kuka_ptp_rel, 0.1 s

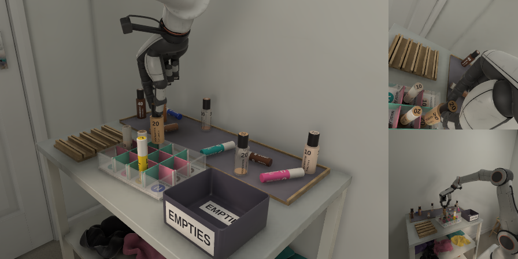R joints 3 13 90 16 79 -106, 626 104 958, 3 1 -100, 38 93 2, 8, tips 21 45 176, 22 85 178, 9 64 89, -14 60 80, -31 59 72. Torso joints 348. Base. Camera 115 -455 1200, 71 60 -38, 65 -76 1

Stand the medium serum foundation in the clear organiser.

PTP_REL {A1 -0.04, A2 0.31, A3 1.10, A4 0.91, A5 -1.39, A6 -0.48}
GRIP(0.0)
